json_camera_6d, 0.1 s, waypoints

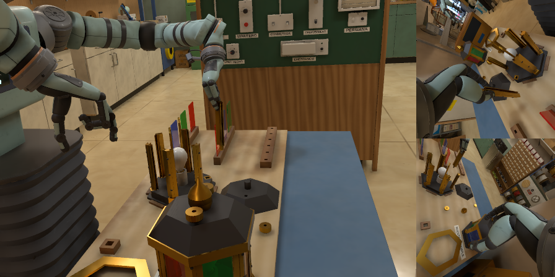R -181 2 609, 8 93 35, 91 -21 35, 40, tips 13 3 104, 13 75 105, 5 37 62. L 23 -85 1026, 28 91 30, 21 -36 91, 0, tips 13 -30 104, 14 -47 105, 5 -38 53. Base. Camera 491, -8 -93 -35
{"right": {"position": [-0.181, 0.002, 0.609], "rotation": [-0.405, -0.292, 0.866, 0.911, -0.212, 0.354], "gripper": 0.040, "thumb": [0.013, 0.003, 0.104], "index": [0.013, 0.075, 0.105], "middle": [0.005, 0.037, 0.062]}, "left": {"position": [0.023, -0.085, 1.026], "rotation": [-0.938, 0.191, 0.290, 0.207, -0.362, 0.909], "gripper": 0.000, "thumb": [0.013, -0.030, 0.104], "index": [0.014, -0.047, 0.105], "middle": [0.005, -0.038, 0.053]}, "base": [0.000, 0.000, 0.000]}

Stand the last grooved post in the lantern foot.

{"right": {"position": [-0.182, 0.002, 0.609], "rotation": [-0.395, -0.295, 0.870, 0.915, -0.207, 0.345], "gripper": 0.041, "thumb": [0.013, 0.003, 0.105], "index": [0.013, 0.075, 0.105], "middle": [0.005, 0.037, 0.062]}, "left": {"position": [0.007, -0.069, 1.006], "rotation": [-0.898, 0.139, 0.418, 0.350, -0.350, 0.869], "gripper": 0.000, "thumb": [0.015, -0.039, 0.101], "index": [0.015, -0.038, 0.102], "middle": [0.005, -0.038, 0.053]}, "base": [0.000, 0.000, 0.000]}
